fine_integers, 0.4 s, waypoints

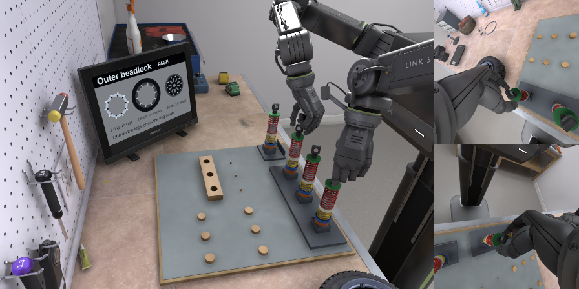R 372 -57 189, 18 -21 -96, -64 71 -28, 16, tips 12 20 104, 13 60 106, 5 37 63, -9 33 55, -18 33 50. L 371 134 189, -15 -24 -96, -52 -81 28, 16, tips 13 -19 105, 13 -59 106, 5 -36 62, -8 -34 56, -18 -33 50. Base. Camera 717 581 601, -16 -81 -57, -98 18 3
37189,-5706,18862,-10845,28174,-4023,1583,1246,1973,10445,1264,5959,10588,512,3672,6255,-864,3348,5515,-1829,3291,4981,37062,13362,18909,27478,-8102,-1056,1636,1292,-1896,10467,1319,-5946,10568,535,-3638,6223,-813,-3390,5554,-1798,-3260,5006,0,0,0

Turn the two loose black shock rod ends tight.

37193,-5762,18829,-10834,28160,-4007,826,1246,2473,10445,1264,5259,10488,508,3692,6267,-878,3364,5435,-1805,3287,4991,37063,13356,18896,27467,-8144,-1083,826,1292,-2496,10467,1319,-5346,10568,532,-3683,6205,-815,-3396,5512,-1805,-3317,4948,15,-12,0
